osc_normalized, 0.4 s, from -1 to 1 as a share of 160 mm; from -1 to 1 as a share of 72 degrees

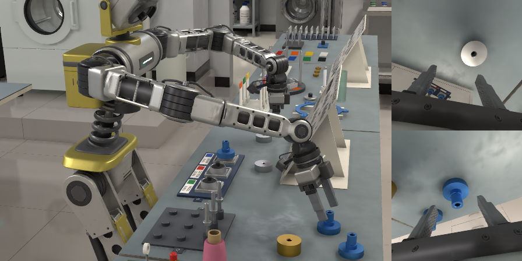R 669 -267 878, 40 -8 -91, 21 98 0, 76. L 441 323 887, 0 0 -100, -21 98 0, 76. Base. Camera 768 -1701 1567, -27 91 -32, 96 28 -2

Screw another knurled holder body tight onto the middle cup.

[-0.001, 0.003, -0.218, 0.000, 0.000, 0.000, -0.39, 0.000, 0.000, 0.000, 0.000, 0.000, 0.000, -0.38, 0.000, 0.000, 0.000]
